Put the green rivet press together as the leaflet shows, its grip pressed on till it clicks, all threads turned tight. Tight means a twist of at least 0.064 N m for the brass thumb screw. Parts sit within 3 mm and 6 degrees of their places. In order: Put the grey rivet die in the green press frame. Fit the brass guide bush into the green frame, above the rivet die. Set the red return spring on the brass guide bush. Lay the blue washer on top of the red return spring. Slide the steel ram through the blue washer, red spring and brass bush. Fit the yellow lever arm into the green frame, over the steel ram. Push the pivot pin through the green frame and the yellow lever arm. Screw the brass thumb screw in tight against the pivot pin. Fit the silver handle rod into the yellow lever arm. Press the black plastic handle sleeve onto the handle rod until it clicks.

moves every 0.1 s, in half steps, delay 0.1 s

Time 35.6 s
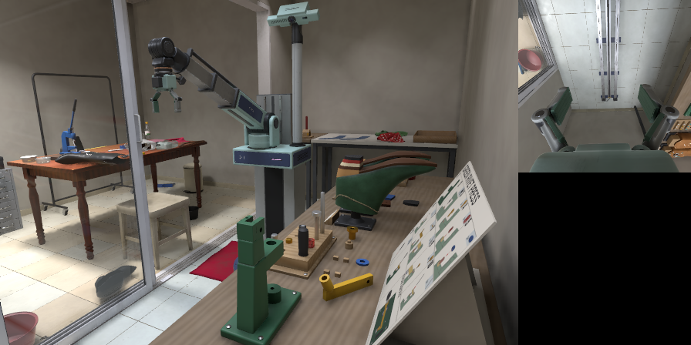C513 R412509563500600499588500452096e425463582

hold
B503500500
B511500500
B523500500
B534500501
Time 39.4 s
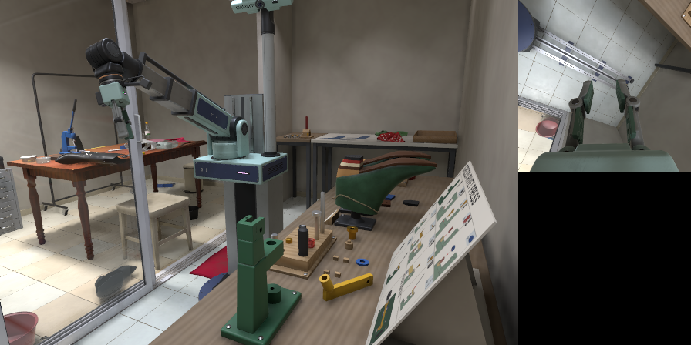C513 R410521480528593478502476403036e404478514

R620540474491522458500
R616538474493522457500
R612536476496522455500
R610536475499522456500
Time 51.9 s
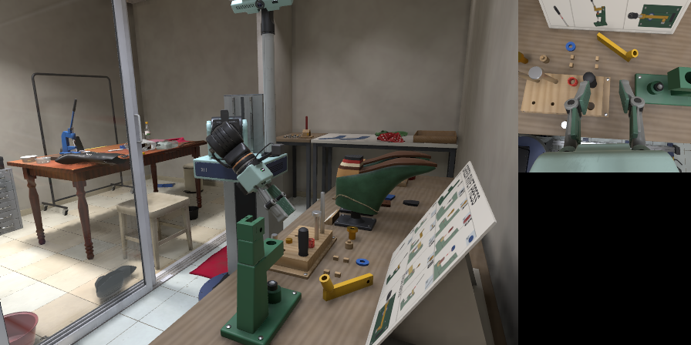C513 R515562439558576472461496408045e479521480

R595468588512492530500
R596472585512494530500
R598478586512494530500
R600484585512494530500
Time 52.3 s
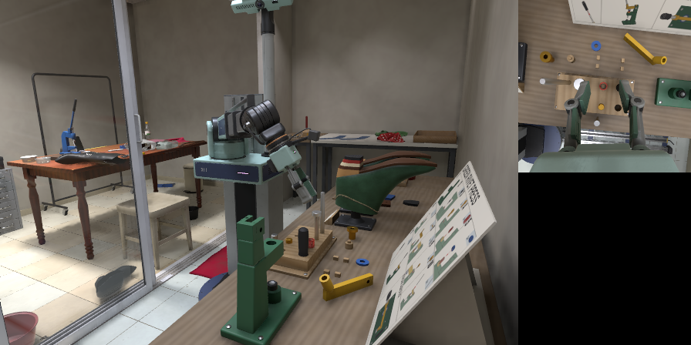C513 R531557454545587480466496406045e500511490

R600494585512492530500
R601506583512492530500
R600522581512492530500
R596538576513494532500
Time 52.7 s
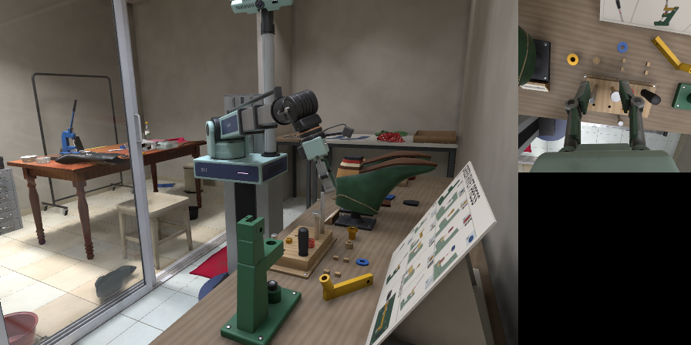C513 R548558468529595488470497405045e522508498

R588560569513494532500
R575582560512494530500
R557598546511492528500
R537602531510494526500
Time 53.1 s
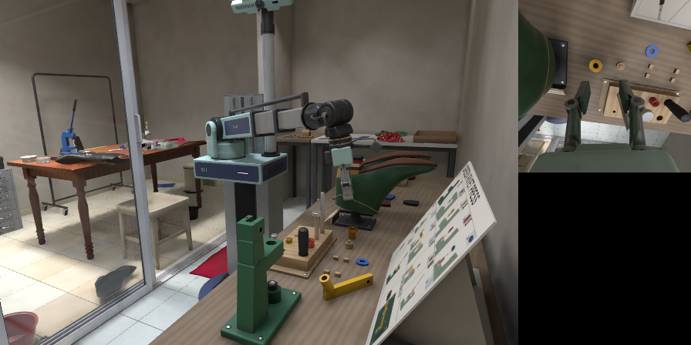C513 R562570479511599495474498403045e542516503

R521590517508494523500
R510566506506496517500
R504538503
R501516502
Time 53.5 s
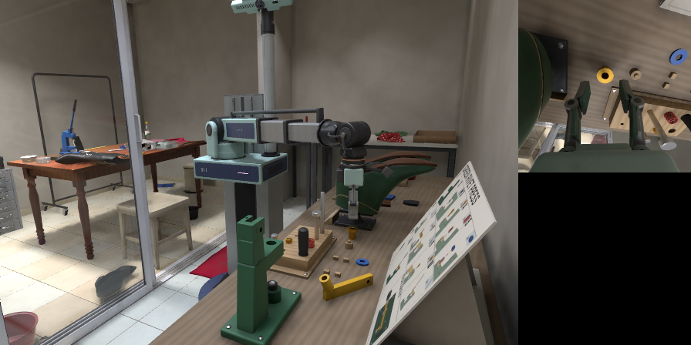C513 R565583481500600499477499403045e550526502

hold
hold
hold
R499520498
R497540495503500501500
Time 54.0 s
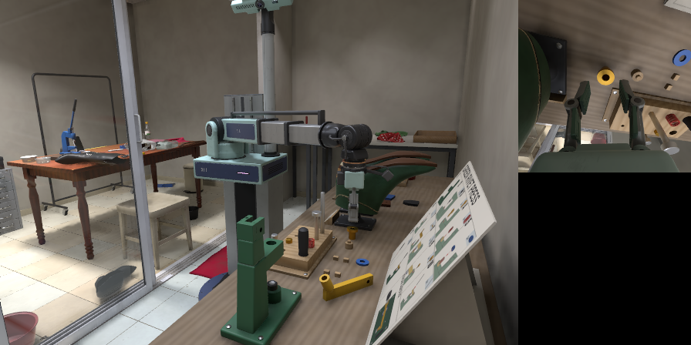C513 R565584481500600499477499403045e550527502

R497552495
R498546496
R500530500
hold
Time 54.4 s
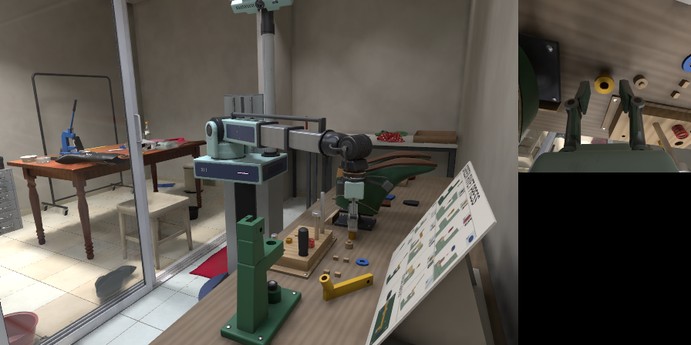C513 R564592481500600501477500403045e550534501

R500504500
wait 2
R500500500500500500460
R500500500500500500460
R500500500500500500460
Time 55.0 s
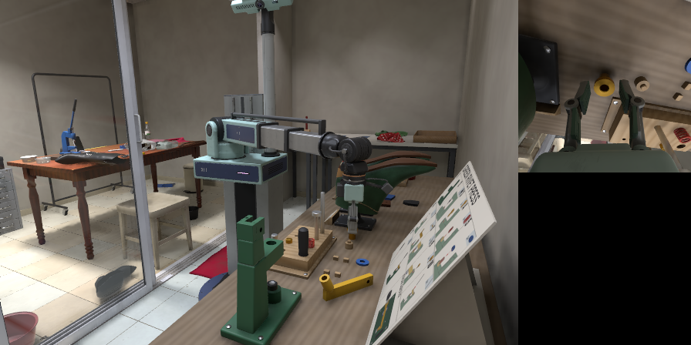C513 R564592481500600500477500403043e550535501

R500500500500500500460
R500500500500500500490
R500500500500500500490
R499490498500500500490
R496472495
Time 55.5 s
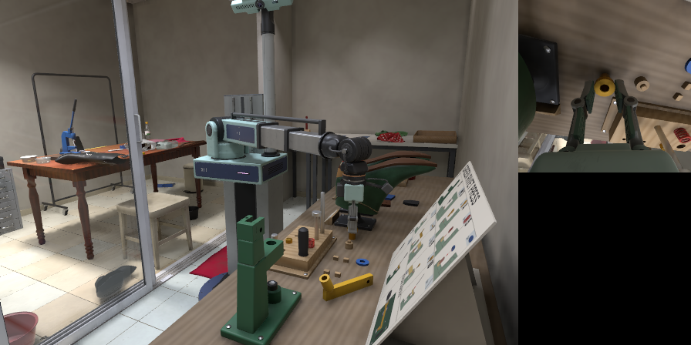C513 R564592481500600500477500403031e550535501

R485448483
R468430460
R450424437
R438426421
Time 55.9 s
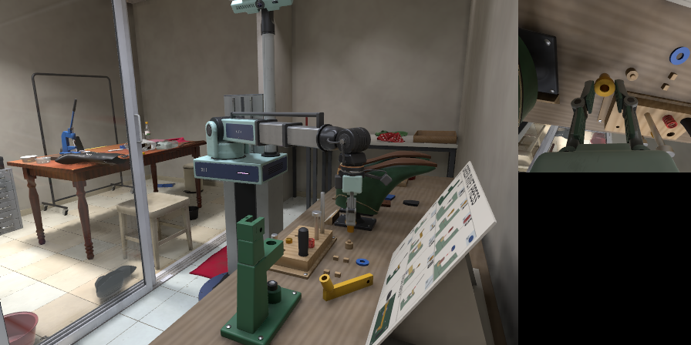C513 R560582475500600500477500403031e547526496

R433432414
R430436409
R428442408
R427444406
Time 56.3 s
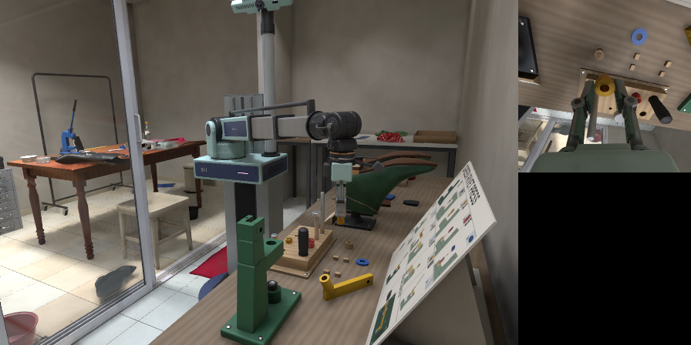C513 R548571460500600501477501403030e537516482

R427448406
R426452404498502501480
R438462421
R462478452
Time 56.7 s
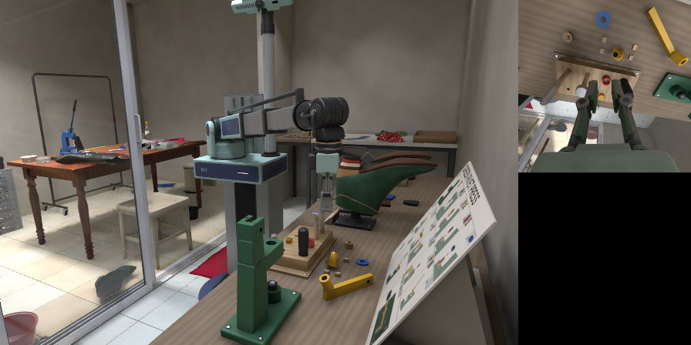C513 R535562443500600500476500403010e527509468

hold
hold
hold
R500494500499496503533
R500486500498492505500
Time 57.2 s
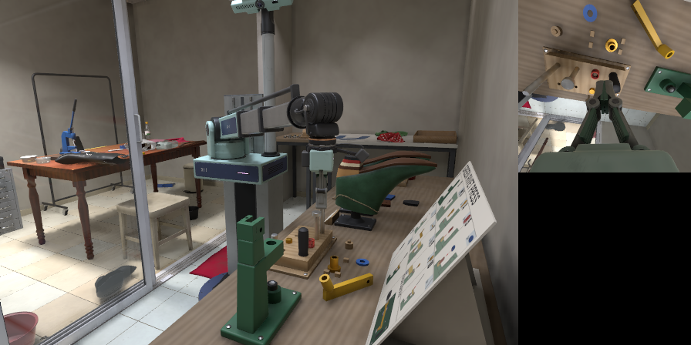C513 R534561442499600500477500403000e526508465

R503474501496482511500
R504464505493474514500
R511460510492468520500
R519464517491466522500
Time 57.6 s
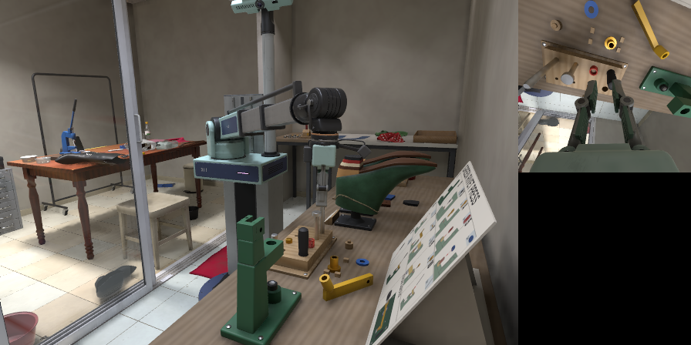C513 R535556443492600496490495401033e530503468

R529484524490464525500
R533506527489462523500
R533526527489462523500
R530538521489462523500
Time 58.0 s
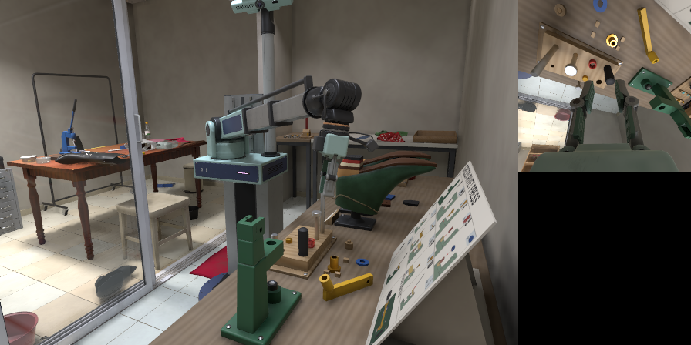C513 R539555446482598488509490401033e540504476

R526544517490462525500
R524548513490462525500
R520548510489462523500
R520552508491462522500
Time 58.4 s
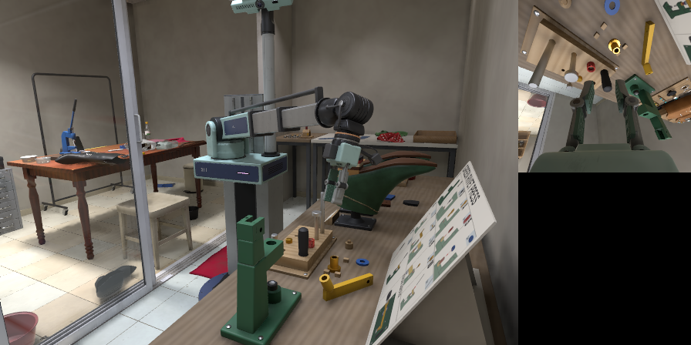C513 R544562449472593477533487406033e548513485

R516552506491462522500
R514554502489462523500
R510554498489462523500
R508554494489462523500
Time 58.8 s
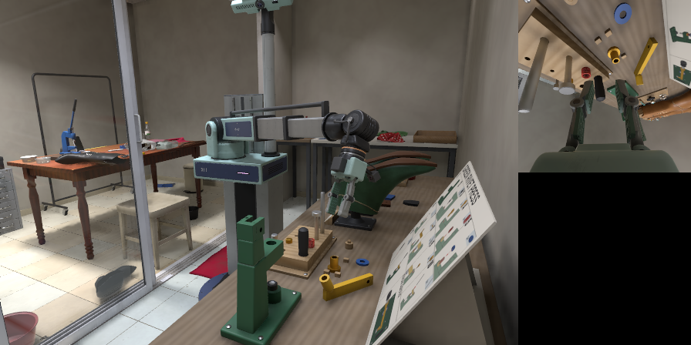C513 R546571450466587465555487417033e552524492

R505554491489462523500
R503554488489464523500
R499552483491464522500
R497550479491464522500
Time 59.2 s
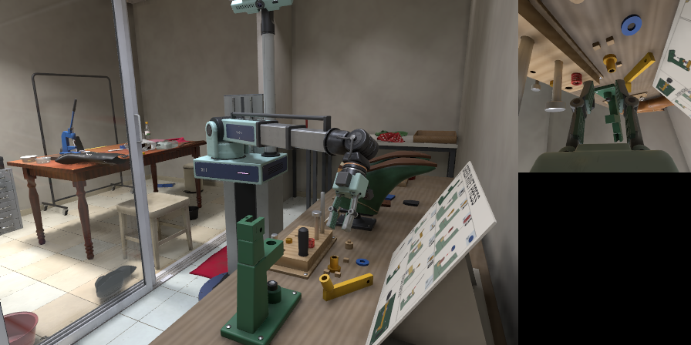C513 R547581448464579450575492434033e553536497

R492544477491464522500
R491538476492468520500
R491528480493476514500
R493518486495484509500
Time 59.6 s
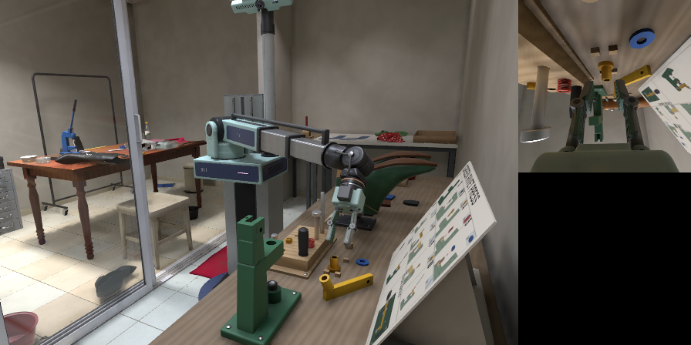C513 R546588444465572440586498448033e551545499

hold
hold
hold
hold
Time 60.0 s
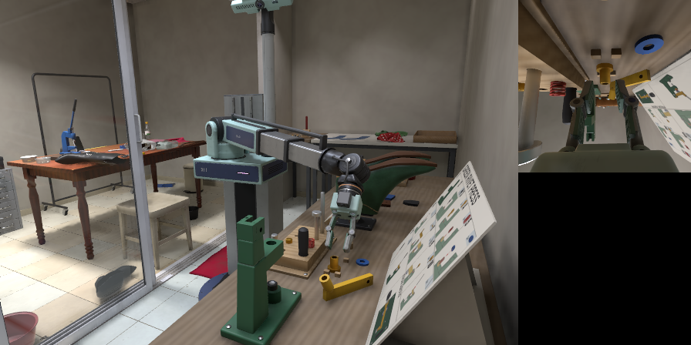C513 R545589443466571438588500453033e550547499

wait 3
R501500497
hold
hold
R500500500
hold
hold
R495508494
R491518486
